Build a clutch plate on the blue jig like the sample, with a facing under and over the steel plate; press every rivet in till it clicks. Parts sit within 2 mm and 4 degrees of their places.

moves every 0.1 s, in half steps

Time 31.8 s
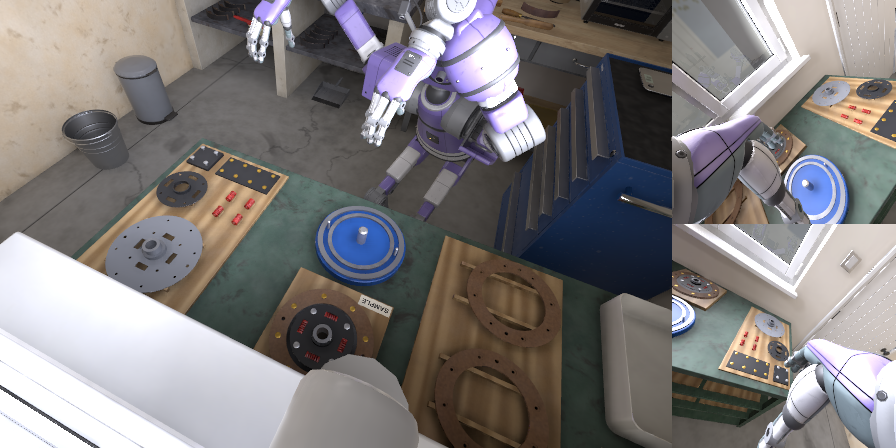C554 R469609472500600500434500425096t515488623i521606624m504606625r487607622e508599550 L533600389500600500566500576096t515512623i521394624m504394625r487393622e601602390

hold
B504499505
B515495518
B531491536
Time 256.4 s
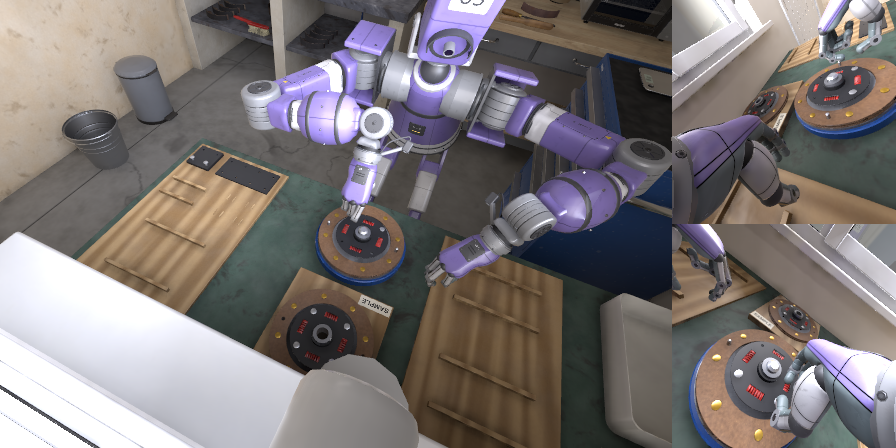C554 R525660380503600507464507407010t518529607i517564608m507543574r490540566e466622428 L575664337500600500593500536043t514482624i523425626m506424626r490460566e665609375

R397500548
R397500548499502502500e443494626
R398500549e453490632
R398500549499502502500e464492638
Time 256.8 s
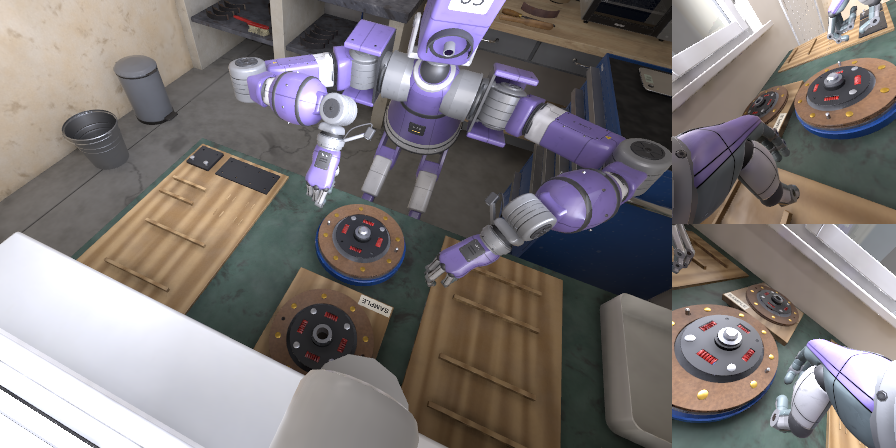C554 R503661390502600506464506407010t518529607i517564608m507543574r490540566e453621454 L575664337500600500593500536043t514482624i523425626m506424626r490460566e665609375

R400500548e478492637
R394500548499502502500e491486641
R395500549499502502500
R398500549497502500500
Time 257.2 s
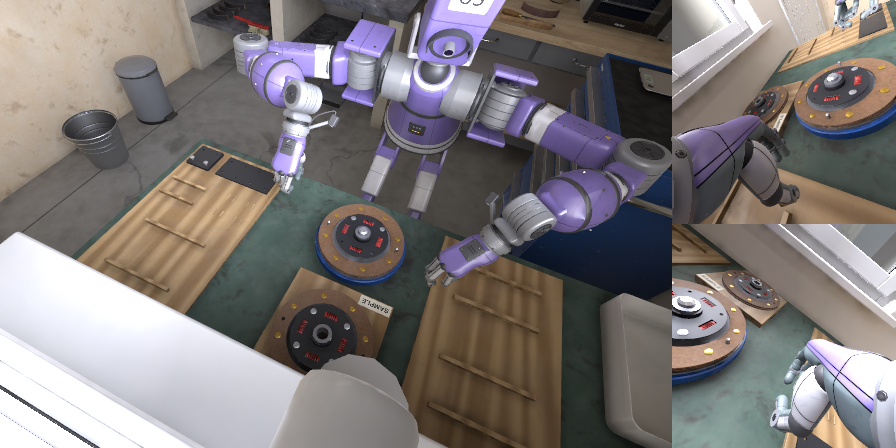C554 R482660400502600504463505407010t518529607i517564608m507543574r490540566e451619482 L575663337500600500593500536043t514482624i523425626m506424626r490460566e665609375

R400500548497502500500
R397500548
R395500549499502502500
R397500548499502502500
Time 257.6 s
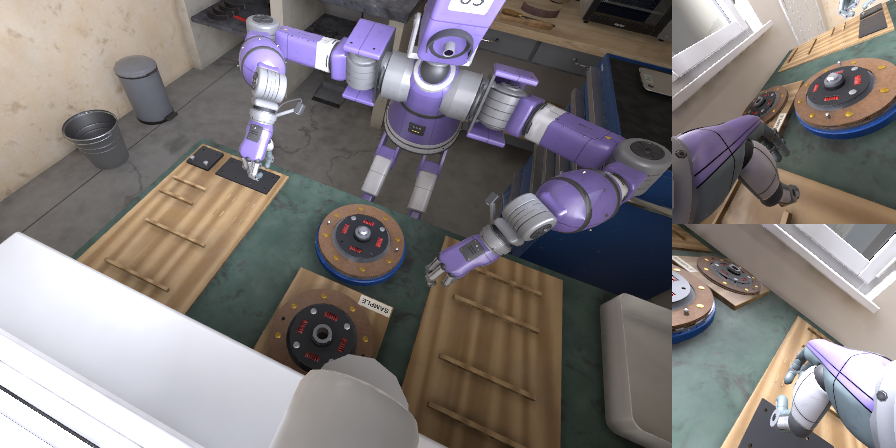C554 R461661410502600503462503408010t518529607i517564608m507543574r490540566e456616504 L575664337500600500593500536043t514482624i523425626m506424626r490460566e665609375

R397500548499502502500
R398500546499502502500e525496551
R397500548499502502500
R397500548497502503500
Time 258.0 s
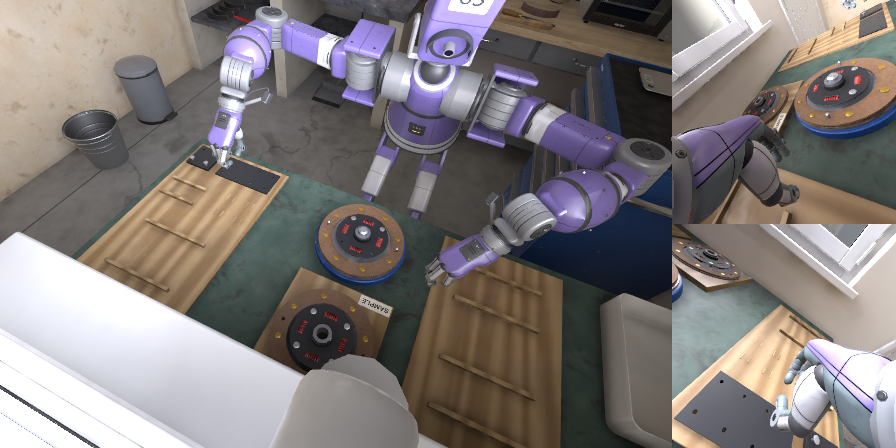C554 R440660420501600502460502408010t518529607i517564608m507543574r490540566e462614514 L575664337500600500593500536043t514482624i523425626m506424626r490460566e665609375

R397502551
R402512547499502502500
R405530544
R430544531499500502500
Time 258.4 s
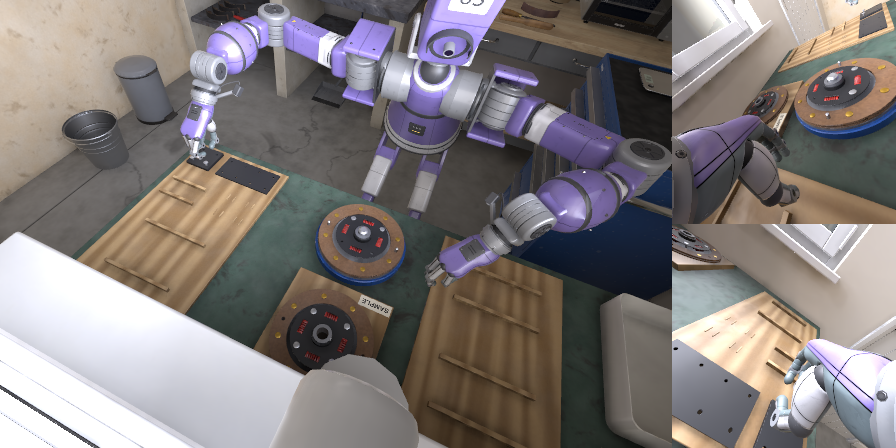C554 R420664429501600500459501409010t518529607i517564608m507543574r490540566e463613517 L575663337500600500593500536043t514482624i523425626m506424626r490460566e665609375

R460552518e498508499
R488546505e498510499
R499536502
R500524500
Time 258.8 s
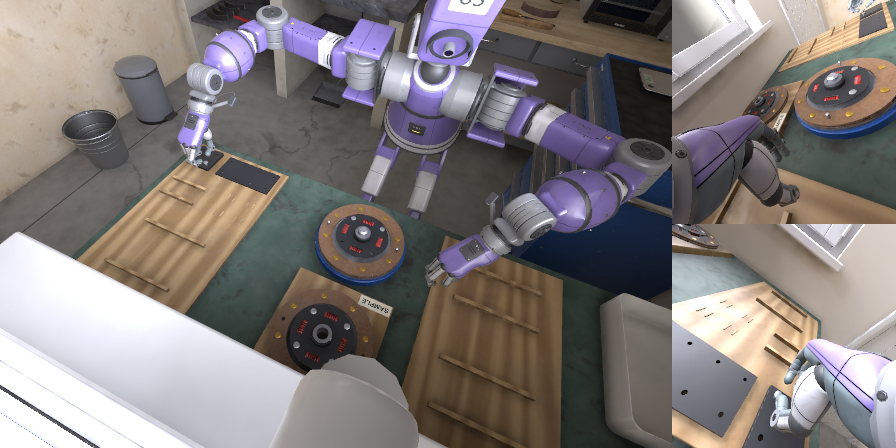C554 R417673431500600500460500408010t518529607i517564608m507543574r490540566e463615516 L575663337500600500593500536043t514482624i523425626m506424626r490460566e665609375

hold
hold
R500500500
R500506500
R500514500
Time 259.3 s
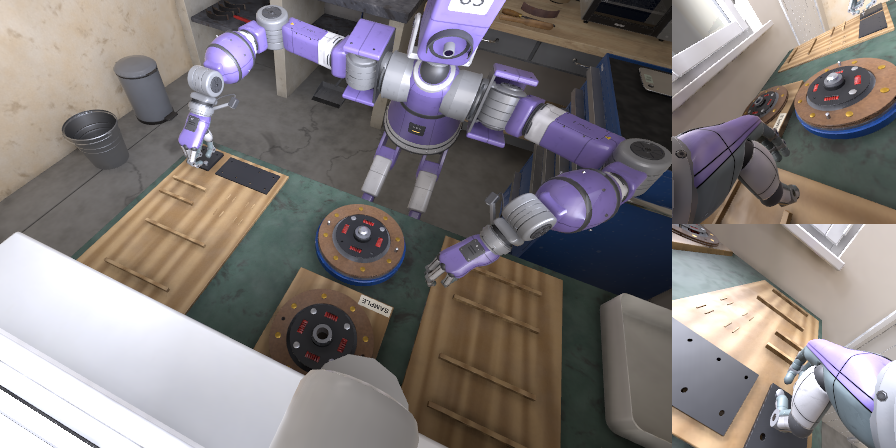C554 R417674431500600500460500408010t518529607i517564608m507543574r490540566e463615516 L575663337500600500593500536043t514482624i523425626m506424626r490460566e665609375

R500514500
R500510500
hold
hold
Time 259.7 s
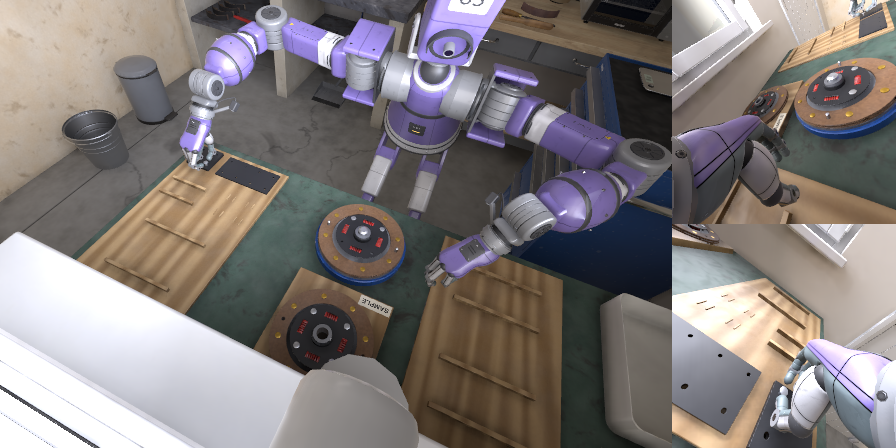C554 R417676431500600500460500408010t518529607i517564608m507543574r490540566e463615516 L575663337500600500593500536043t514482624i523425626m506424626r490460566e665609375

hold
R501502498500502500500
R501504498
hold
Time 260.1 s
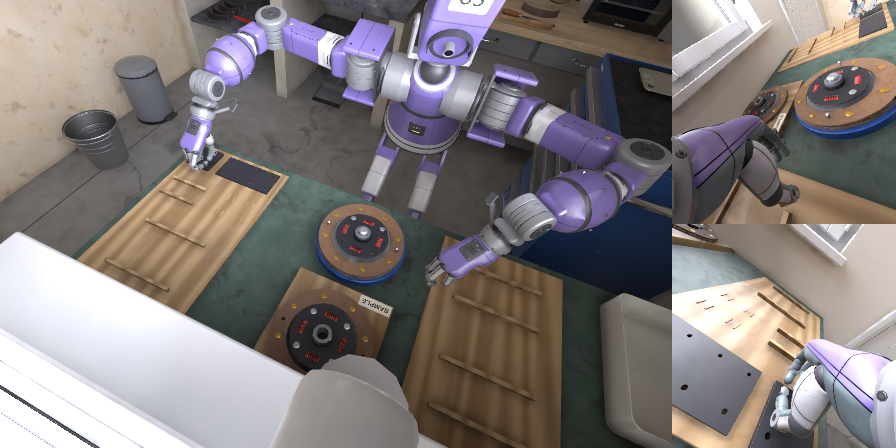C554 R417677430500600500459500409010t518529607i517564608m507543574r490540566e462615515 L575663337500600500593500536043t514482624i523425626m506424626r490460566e665609375

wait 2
Rt500505500i501494500
hold
Ri501494500
Rt500502500i501494500
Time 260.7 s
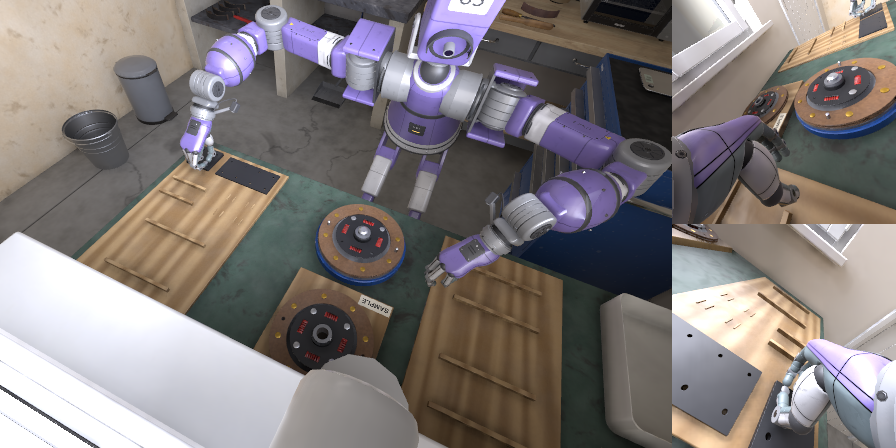C554 R417677430500600500459500409003t518533607i518559608m507543574r490540566e462615515 L575663337500600500593500536043t514482624i523425626m506424626r490460566e665609375

Rt500498499i500499499
Rt500500498i500498498m500500499r500500499
Rt500503497i500497497m500500497r500500497
hold
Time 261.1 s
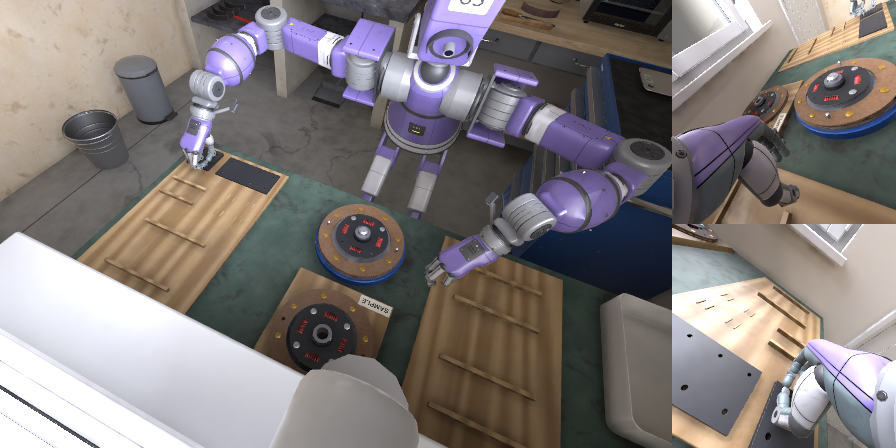C554 R417677430500600500459500409002t518533606i519557607m507544573r490540565e462615515 L575663337500600500593500536043t514482624i523425626m506424626r490460566e665609375

R500496500t500504499i501496499m500500497r500500497
R500488500t500502500m500500497r500500497
R499478502m500500497r500500497
R500468503t500501500i500498499m500500497r500500497
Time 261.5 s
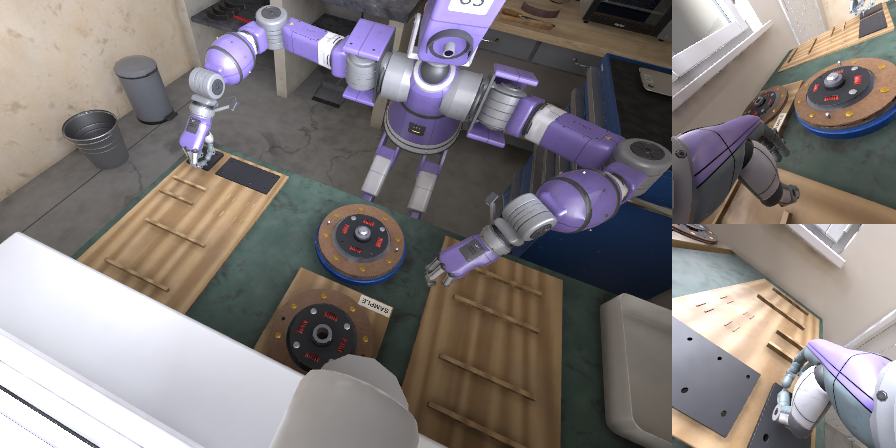C554 R417675430500600500459500409000t518534606i519556608m507544569r490540561e463614516 L575664337500600500593500536043t514482624i523425626m506424626r490460566e665609375

R500452500i500499499r500501498
R501436498
R515428489t500501499r500501501
R542432473
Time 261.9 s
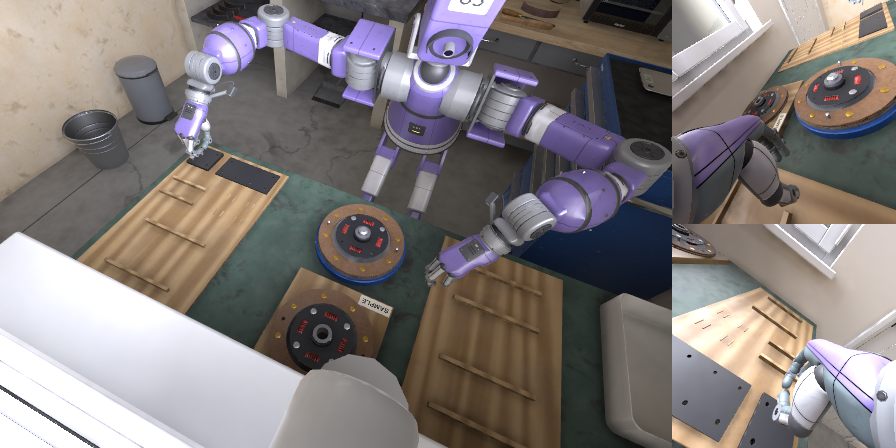C554 R418663430500600500459500409000t518534606i519556607m507544567r490541559e463614517 L575663337500600500593500536043t514482624i523425626m506424626r490460566e665609375

R567452457
R582478447t500501499i500498499e491506486
R590494440500498500500t500502499r500500499
R590500440i500497499m500501499
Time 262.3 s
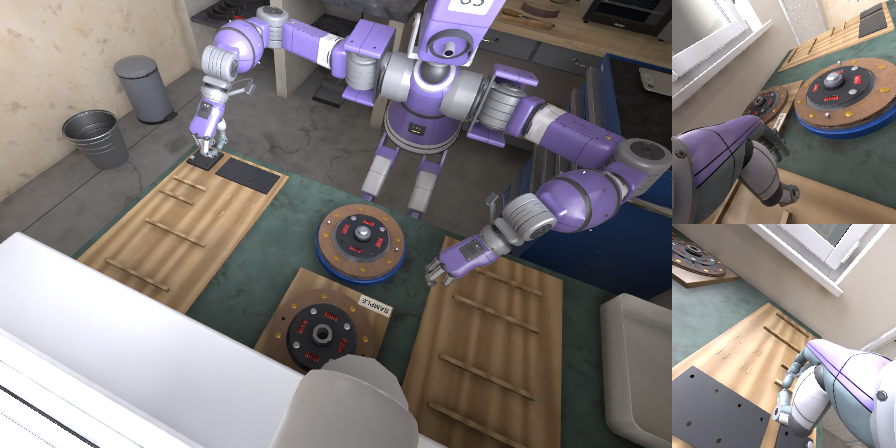C554 R434656420499600500459500409000t518534606i519556607m507544567r490541560e462614514 L575663337500600500593500536043t514482624i523425626m506424626r490460566e665609375

R592502440501498498500r500501498
R591500439
R591500439501498498500
R591500439r500500501
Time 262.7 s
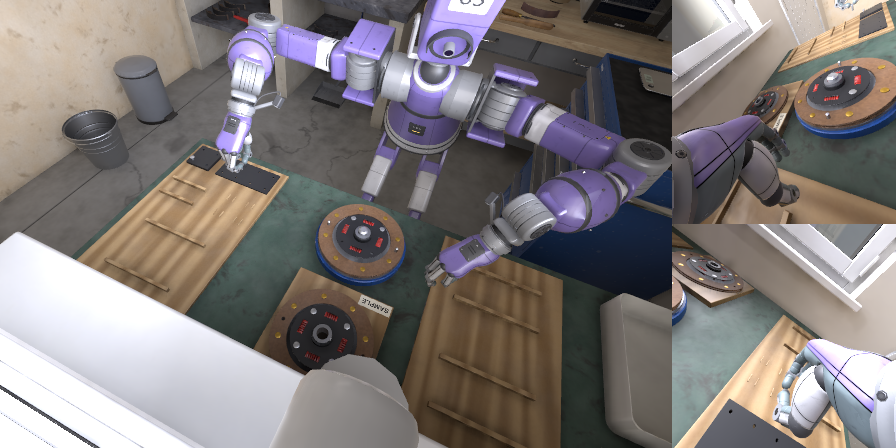C554 R452656407500600501460501408001t518534606i519556608m507545566r490542558e457615504 L575663337500600500593500536043t514482624i523425626m506424626r490460566e665609375

R594500439
R591500442498498499500
R588500442e481510406
R591500439501498498500
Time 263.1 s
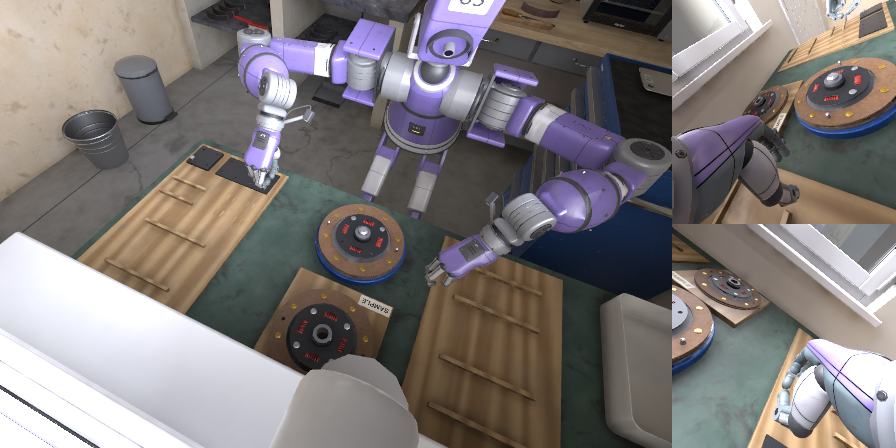C554 R471656395500600501461501408001t518534606i519555608m507545566r490542559e452619487 L575663337500600500593500536043t514482624i523425626m506424626r490460566e665609375

R591500439
R592502440501498498500
R592500440500496500500
R588500442
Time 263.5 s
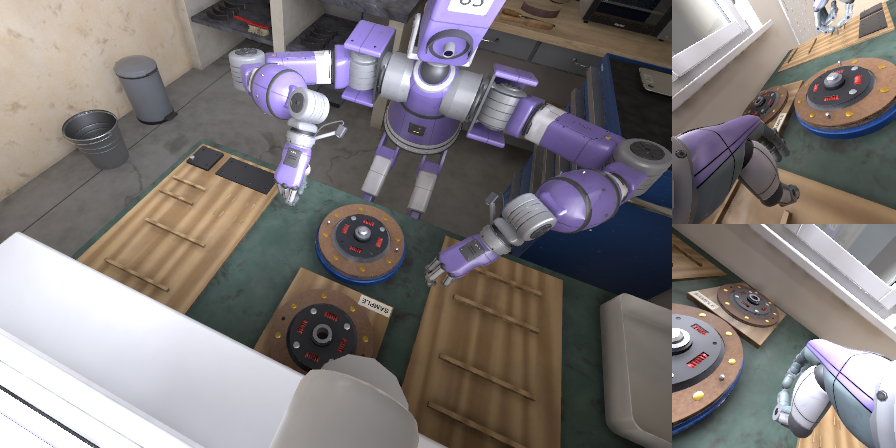C554 R490656382501600502463502407001t518534606i519555608m507545566r490542559e452621462 L575663337500600500593500536043t514482624i523425626m506424626r490460566e665609375

R591500442e529500385
R591500442r500500499e538498387
R592500440500498500500t500500499i500499499e545496391
R590500440t500501499i500498499
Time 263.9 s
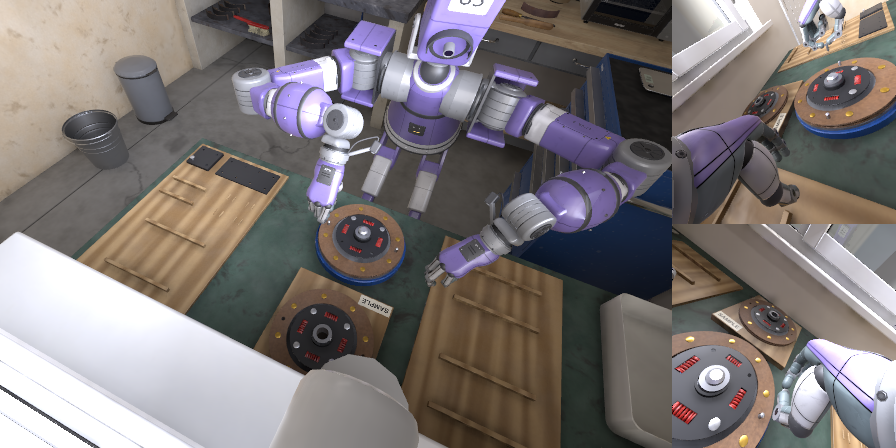C554 R509656370501600502463502407001t518534606i519555608m507545566r490542558e459621439 L575664337500600500593500536043t514482624i523425626m506424626r490460566e665609375

R590498440i500499499r500499501
R592500440500498500500m500499501
R584506446
R569516454r500500501e556502443
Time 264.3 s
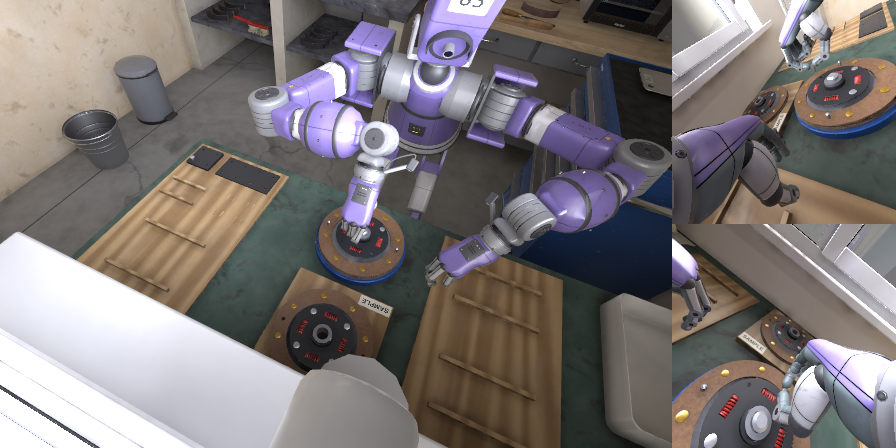C554 R528656358500600503464503407000t518534606i519556607m507544567r490541559e473621420 L575663337500600500593500536043t514482624i523425626m506424626r490460566e665609375

R549524468498500499500e540506463
R526528483
R511530494
R503526497
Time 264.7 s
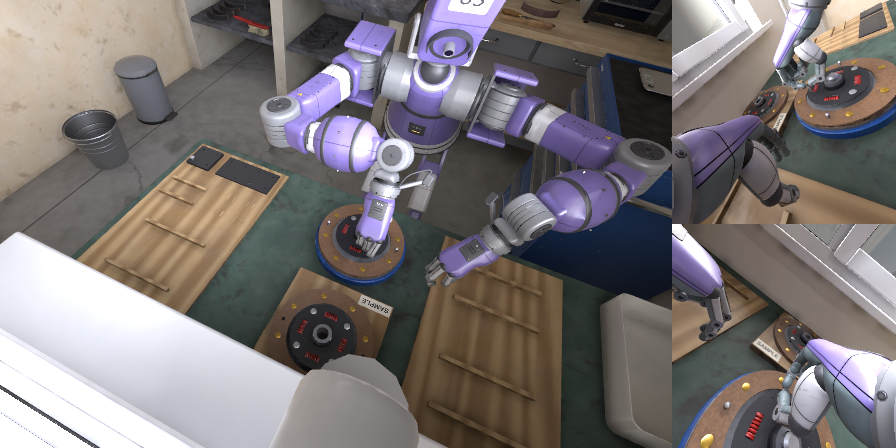C554 R535662354501600502464502407000t518535606i519556607m507544567r490541560e479623415 L575664337500600500593500536043t514482624i523425626m506424626r490460566e665609375

R501518498500500500500
R500512500
R500508500
hold
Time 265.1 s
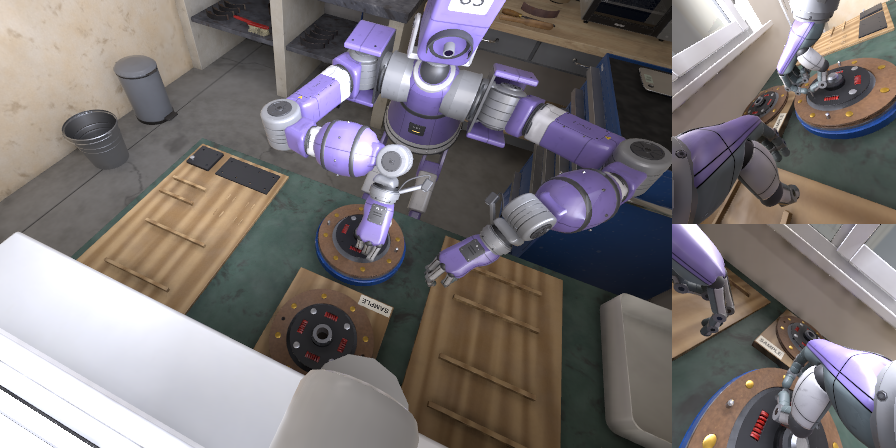C554 R535665353501600502464502407000t518535606i519556607m507544567r490541560e479625415 L575664337500600500593500536043t514482624i523425626m506424626r490460566e665609375

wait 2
R500500500
R503502500
R504504501
hold
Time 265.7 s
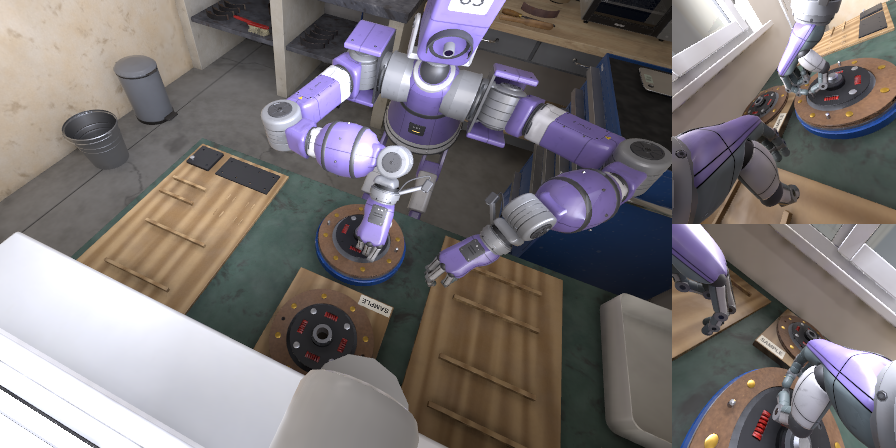C554 R535666353501600502464502407000t518535606i519556607m507544567r490541560e479625414 L575664337500600500593500536043t514482624i523425626m506424626r490460566e665609375

R503504500
R501508498
R500510500
R499512502
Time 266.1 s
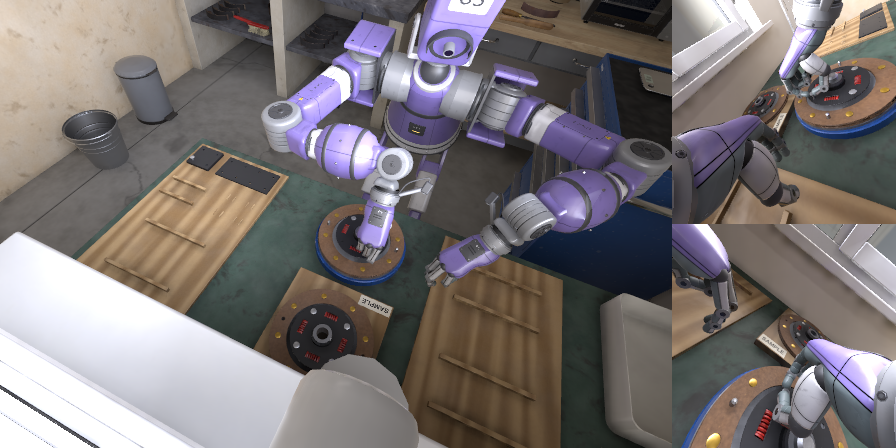C554 R536667353501600502464502407000t518535606i519556607m507544567r490541560e479626414 L575664337500600500593500536043t514482624i523425626m506424626r490460566e665609375

R499512502
R498510499
R498508499
R500508500
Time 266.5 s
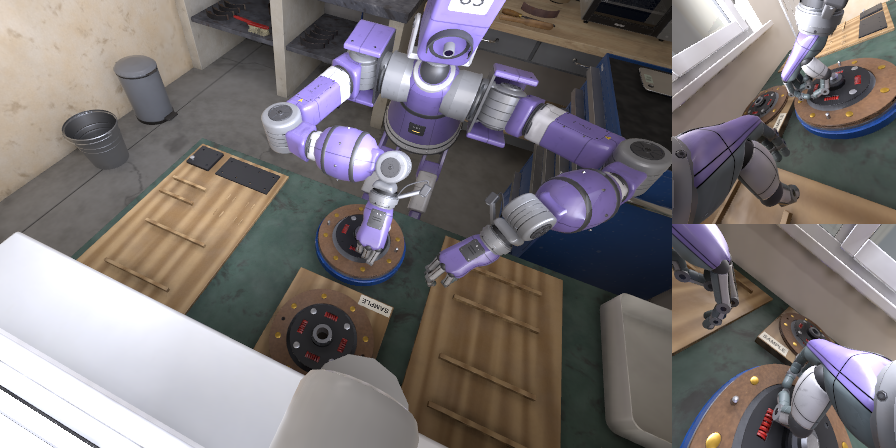C554 R535669353501600502464502407000t518535606i519556607m507544567r490541560e479628415 L575663337500600500593500536043t514482624i523425626m506424626r490460566e665609375

R500506500
R500504500
hold
hold
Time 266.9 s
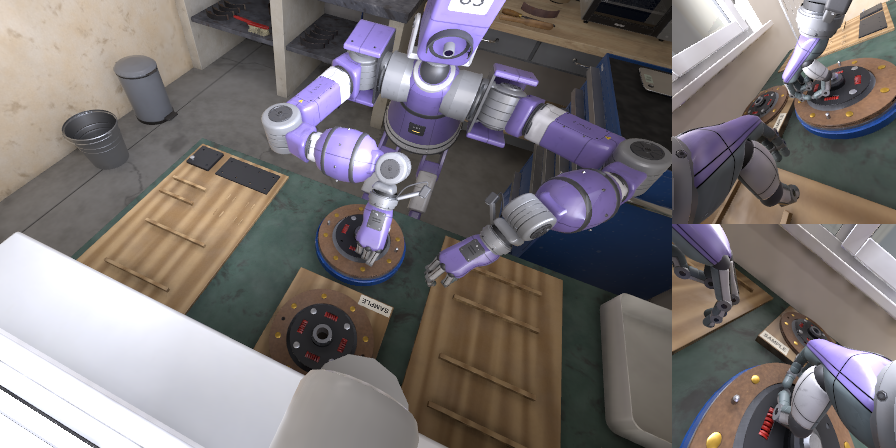C554 R535670353501600502464502407000t518535606i519556607m507544567r490541560e479628415 L575663337500600500593500536043t514482624i523425626m506424626r490460566e665609375

Rt500501500i500497500m500500501
Ri500499500
Rt500499500i500501500m500500499
Rm500500499
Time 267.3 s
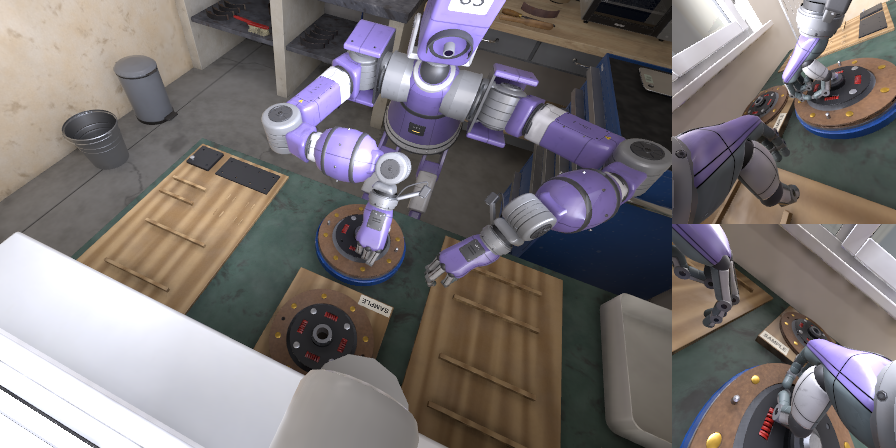C554 R535670353501600502464502407000t518534606i519556608m507544567r490541560e479628415 L575664337500600500593500536043t514482624i523425626m506424626r490460566e665609375

Rt500498500i500502500
Rt500497500i500503500
Rt500496500i499504500
Rt500496500i499506500m500500503r500499503
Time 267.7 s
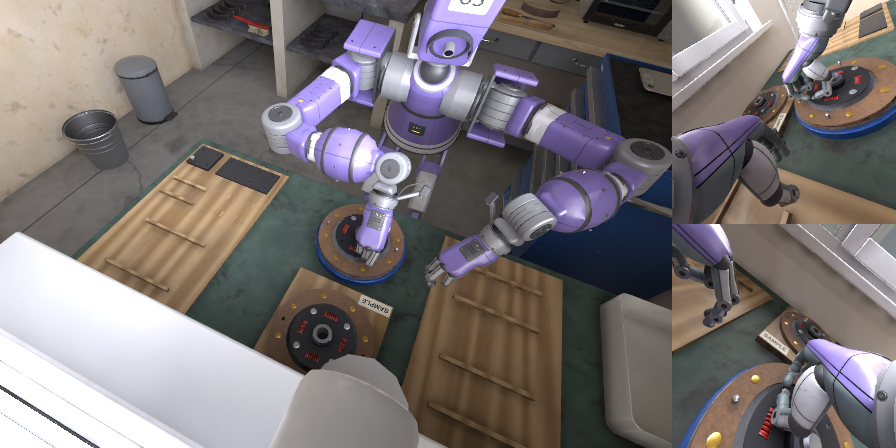C554 R535670353501600502464502407006t518531606i518560608m507543567r490541560e479628415 L575663337500600500593500536043t514482624i523425626m506424626r490460566e665609375

Ri499505500m500500505r500499504
Rm499500506r500499504
Rr500500503
R500494500t499500501
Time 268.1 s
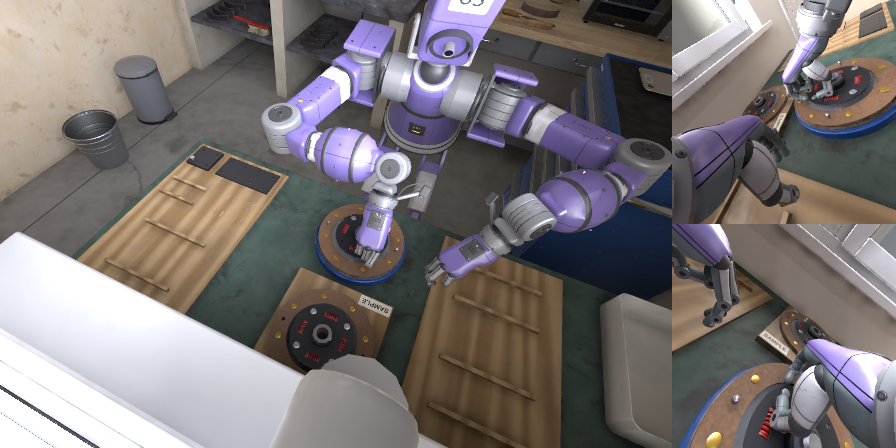C554 R535670353501600502464502407010t518529606i518564608m506543573r490540565e479628415 L575663337500600500593500536043t514482624i523425626m506424626r490460566e665609375

R500484500m500500501
R496472505r500500501
R491464508e489476506
R470464519e473476522
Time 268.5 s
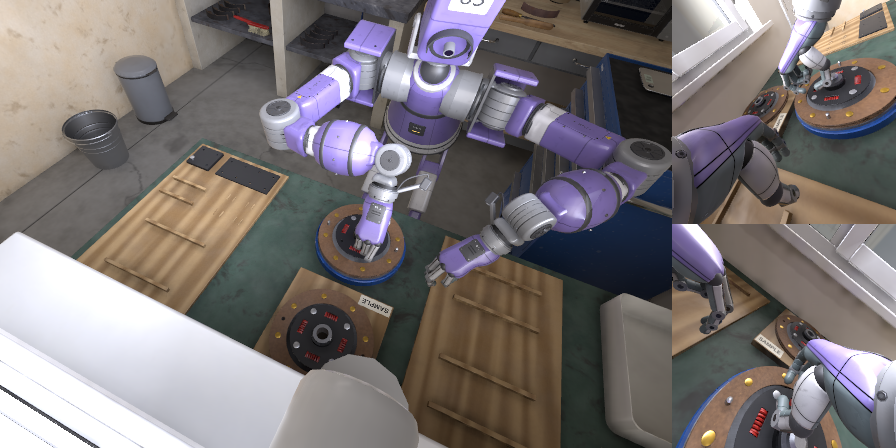C554 R534664354501600502464502407010t517529607i518564608m506543573r490540566e478625415 L575663337500600500593500536043t514482624i523425626m506424626r490460566e665609375

R447470533e456482541
R424482547e438492565
R407490557e428496585
R403498562e431500597
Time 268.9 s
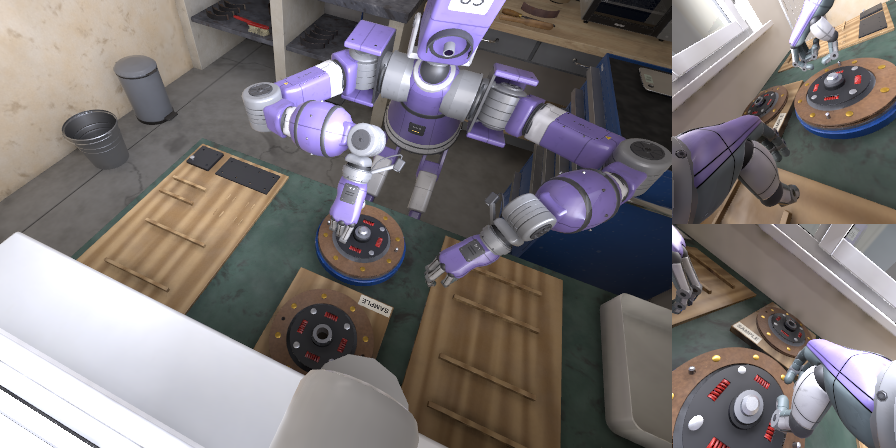C554 R517660365501600502464502407010t517529607i518564608m506543573r490540566e466623428 L575664337500600500593500536043t514482624i523425626m506424626r490460566e665609375

R403500562e437500605
R405500560e446500610
R403502562500502500500e454496616
R405500560e464492620
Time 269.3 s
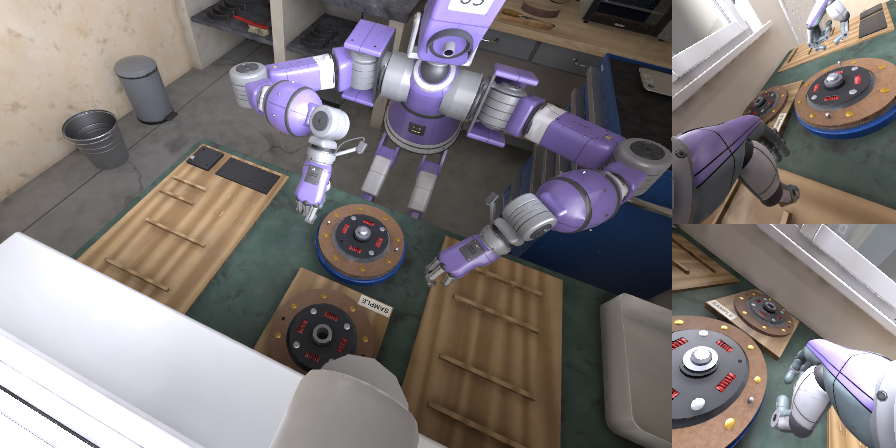C554 R498660377501600501464502407010t517529607i518564608m506543574r490540566e455623450 L575664337500600500593500536043t514482624i523425626m506424626r490460566e665609375

R402500563
R401500562500502500500
R401500562
R405500560
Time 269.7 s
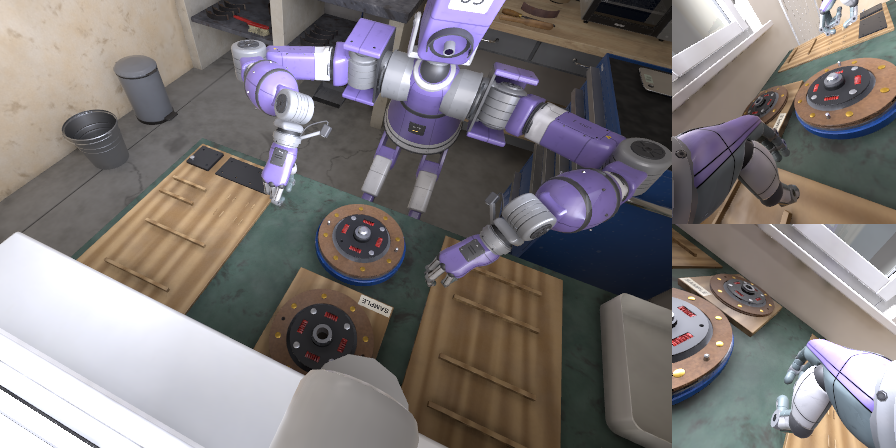C554 R477660390501600501463501407010t517529607i518564608m506543574r490540566e451621476 L575664337500600500593500536043t514482624i523425626m506424626r490460566e665608375

R405500560500502500500
R403500562
R401500562499502502500
R402500560
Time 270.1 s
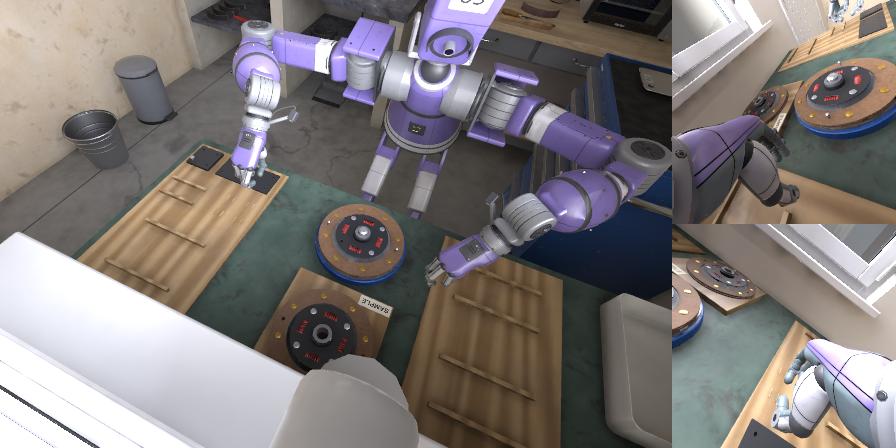C554 R458660402501600501462501407010t517529607i518564608m506543574r490540566e454617497 L575664337500600500593500536043t514482624i523425626m506424626r490460566e665608375

R402500563e524490569
R402500563500502500500
R403500562
R406500559
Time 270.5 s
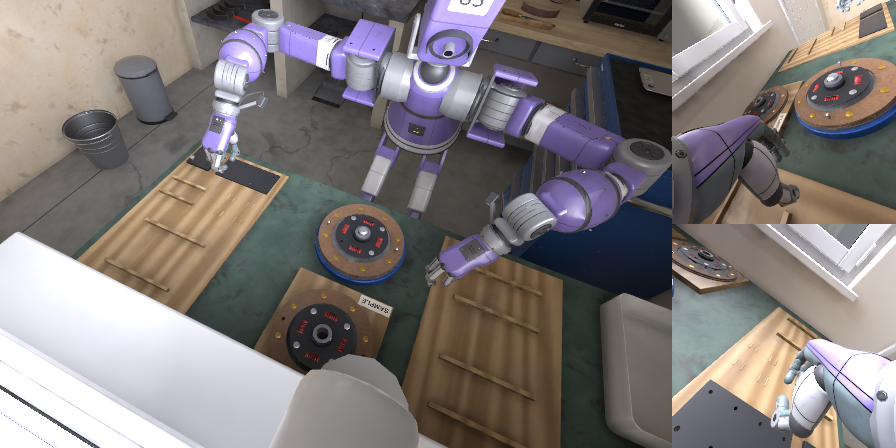C554 R438660415501600500461501408010t517529607i518564608m506543574r490540566e460615510 L575663337500600500593500536043t514482624i523425626m506424626r490460566e665609375

R405500560500502503500
R403500562
R402502563e508504515
R407512557500502500500
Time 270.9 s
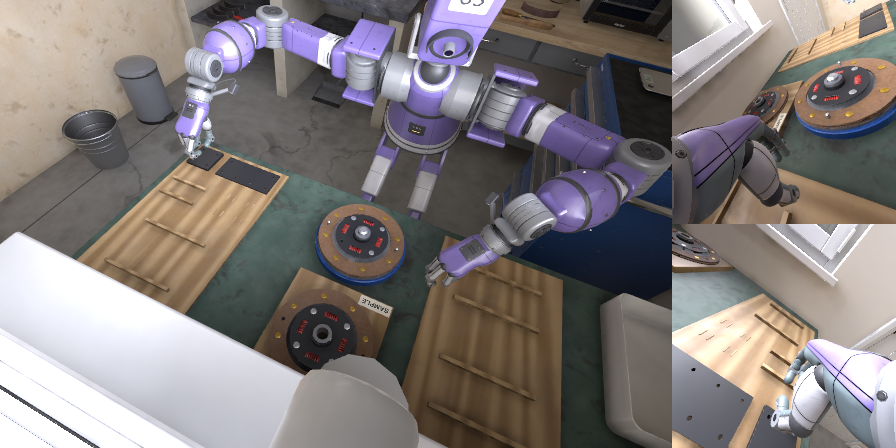C554 R417661428500600500460500408010t517529607i518564608m506543574r490540566e462614515 L575663337500600500593500536043t514482624i523425626m506424626r490460566e665609375

R413528554
R435544541
R463552524
R486548509
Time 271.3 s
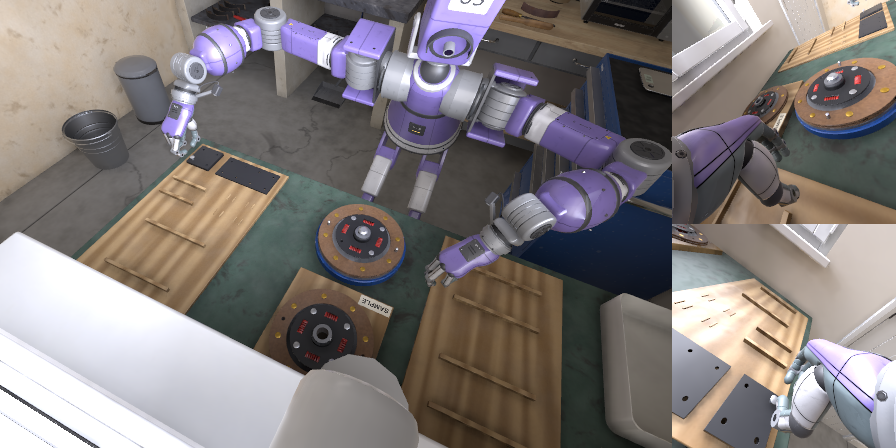C554 R406670435500600500460500408010t517529607i518564608m506543574r490540566e461615514 L575664337500600500593500536043t514482624i523425626m506424626r490460566e665609375

R497538503
R500524500
hold
hold
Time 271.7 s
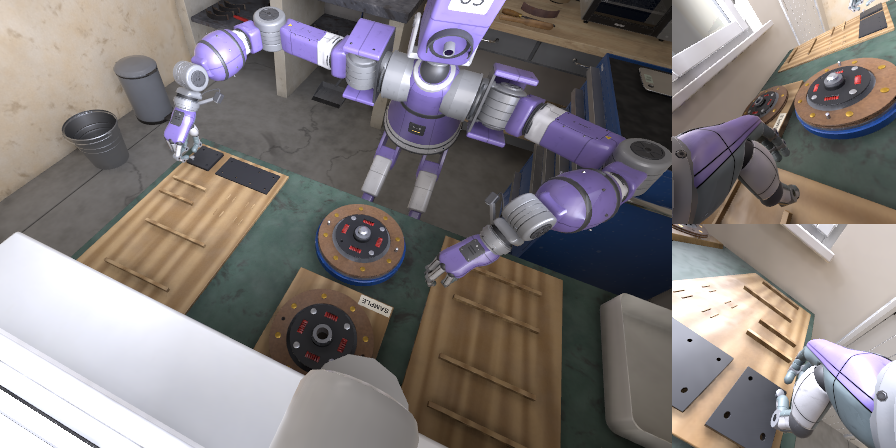C554 R406674435500600500460500409010t517529607i518564608m506543574r490540566e461615513 L575663337500600500593500536043t514482624i523425626m506424626r490460566e665609375

hold
R500508500
R500514500
R500516500
R500512500
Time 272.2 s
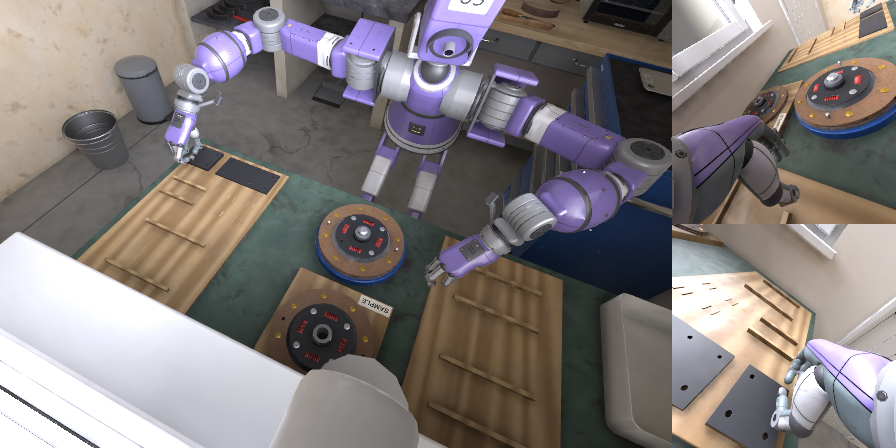C554 R406676435500600500460500409010t517529607i518564608m506543574r490540566e461615513 L575663337500600500593500536043t514482624i523425626m506424626r490460566e665609375

hold
R501502498499500502500
hold
hold
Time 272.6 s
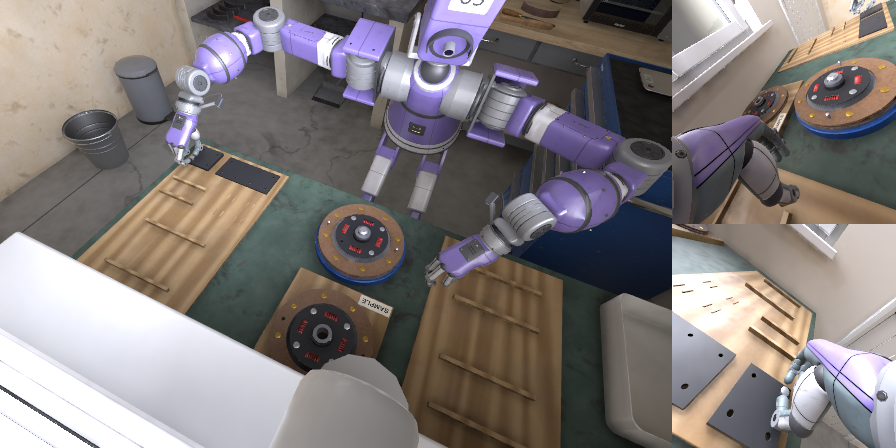C554 R406677435499600500460500408010t517529607i518564608m506543574r490540566e461615513 L575663337500600500593500536043t514482624i523425626m506424626r490460566e665609375

Rt500503500i500497500
Rt500505500i500495500
hold
Ri500495500
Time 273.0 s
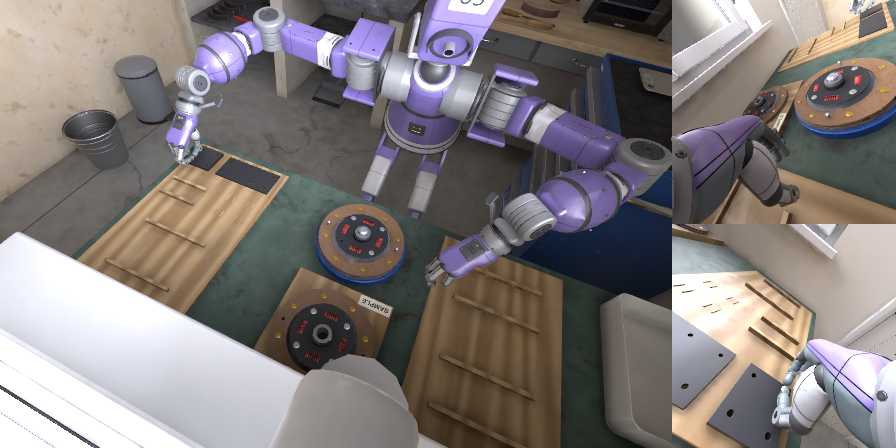C554 R406677435499600500460500409004t517533607i518561608m506543574r490540566e461615513 L575663337500600500593500536043t514482624i523425626m506424626r490460566e665609375

Rt500502500i500495500
Ri500497500
Rt500499499i500499499r500500499
Rt501502497i501497497m500500498r500500497
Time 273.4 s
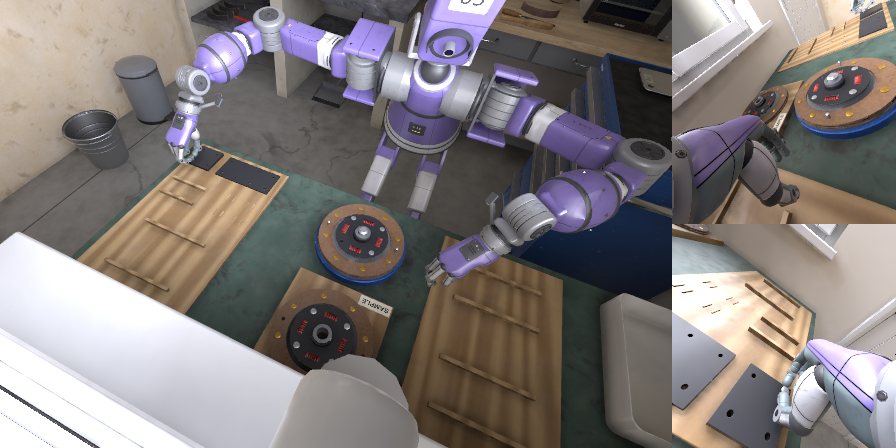C554 R406677435499600500460499409002t517534607i518558608m506543574r490540566e461615513 L575663337500600500593500536043t514482624i523425626m506424626r490460566e665609375

R500500500t501503497i501496497m500500497
R500492500t501505498i501495498m500500497r500500497
R500482500t500502500i500497500m500500497r500500497
R499470502t500503500m500500497r500500497
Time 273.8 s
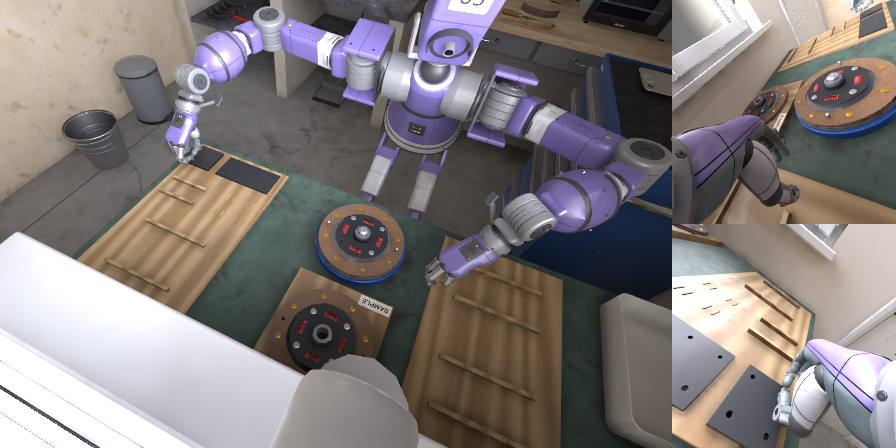C554 R406675435499600500460500409000t518535606i519556607m506543570r490541562e461615514 L575664337500600500593500536043t514482624i523425626m506424626r490460566e665609375

R500460500i500497499m500500497r500500497
R501442498t500504499i501496499r500501498
R507430495i501496498m500501498
R530430481t500504498e503502505
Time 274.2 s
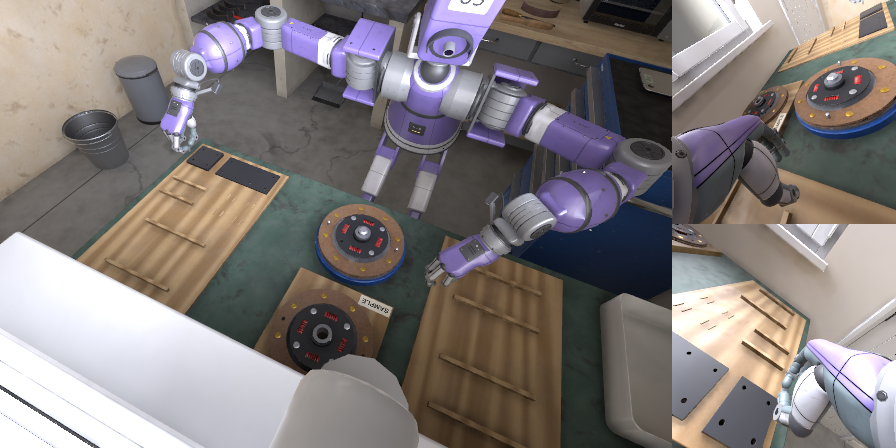C554 R406664435499600500460499409000t518535607i519556608m506543567r490541559e462614514 L575663337500600500593500536043t514482624i523425626m506424626r490460566e665609375

R557442462
R579466447
R587488441501500498500
R591500439
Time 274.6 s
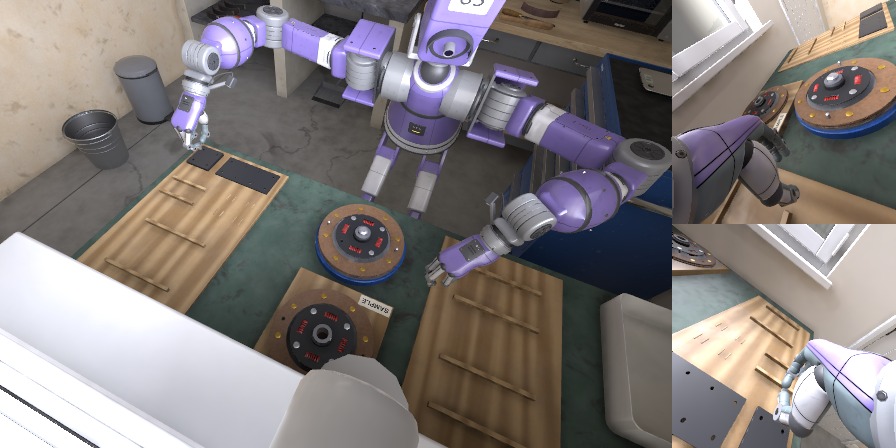C554 R421656425499600500459500409000t518535607i519556608m506544566r490541559e462614514 L575663337500600500593500536043t514482624i523425626m506424626r490460566e665609375

R592502437501498498500
R592500437
R591500439
R594500439500498497500
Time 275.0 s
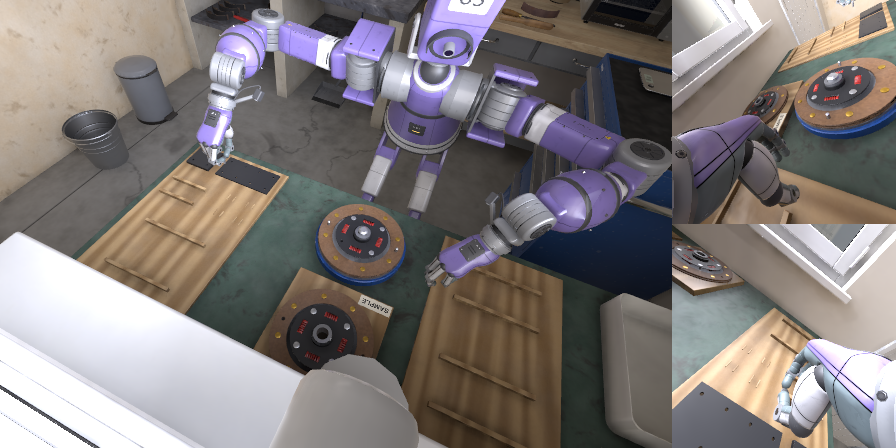C554 R440656413500600501460501408000t518535607i519556608m506544566r490541559e459614509 L575663337500600500593500536043t514482624i523425626m506424626r490460566e665609375

R592500437
R594500436501496498500
R591500439
R591500439e476516415
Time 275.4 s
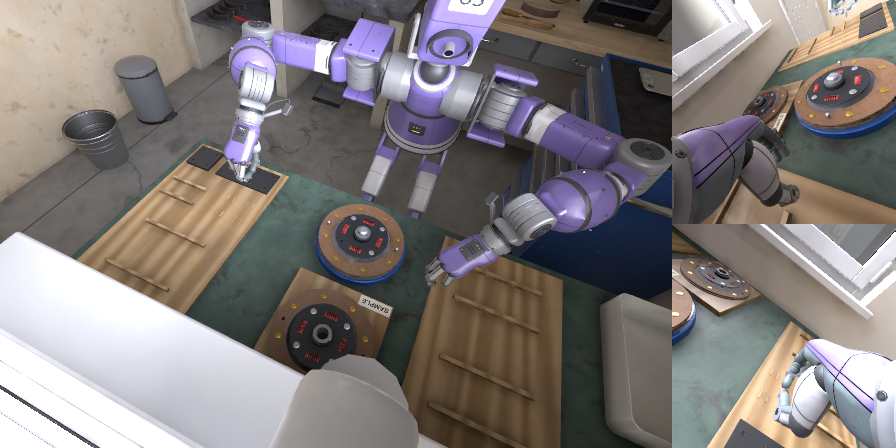C554 R459656400500600501462501408000t518535607i519556608m506544566r490541559e454617495 L575663337500600500593500536043t514482624i523425626m506424626r490460566e665609375

R591500439e481512409
R591500439500498500500e488508399
R594502439
R591500439
